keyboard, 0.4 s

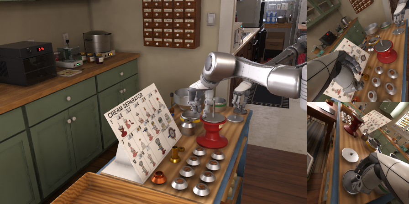R 504 626 1540, 0 100 0, -87 0 -50, 30, tips 15 27 134, 26 74 136, 7 74 136, -11 43 71. L 169 410 964, -1 100 0, 42 0 -91, 33, tips 15 -26 134, 26 -76 135, 7 -76 135, -11 -43 71. Base. Camera 679, -1 35 93, 100 2 0

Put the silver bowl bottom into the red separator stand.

R> a1 w2 x15 thumb 1 8 0 index 0 -9 0 middle 0 -8 0
